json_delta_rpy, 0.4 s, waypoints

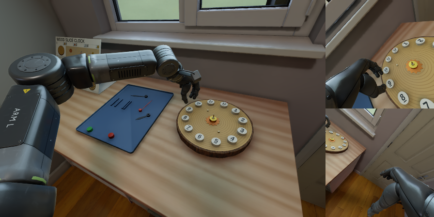R 299 -379 362, 1 0 -100, 100 0 1, 96, tips 15 -12 123, 21 106 124, 4 106 125, -13 107 122, -28 104 102. L 639 208 94, 1 1 -100, -95 30 -1, 27, tips 15 -27 124, 24 -69 125, 7 -68 125, -10 -40 65, -21 -39 59. Base. Head 29 30. Camera 173 42 466, 64 41 -65, 47 -88 -10

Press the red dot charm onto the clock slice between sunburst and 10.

{"right": {"position": {"x": 0.7, "y": 0.3, "z": -0.2}}, "left": {"position": {"x": -88.6, "y": 88.5, "z": 1.3}, "rotation": {"roll": 0.2, "pitch": 0.7, "yaw": 28.4}, "grip": 0.31, "thumb": {"thumb_x": -0.1, "thumb_y": 2.8, "thumb_z": 0.1}, "index": {"index_x": 0.0, "index_y": 0.2, "index_z": -0.2}, "middle": {"middle_x": 0.0, "middle_y": -0.9, "middle_z": 0.9}, "ring": {"ring_x": -0.4, "ring_y": 0.0, "ring_z": 1.0}, "little": {"little_x": 0.3, "little_y": 0.0, "little_z": 1.1}}, "head": {"pan": -0.1, "tilt": 0.0}}
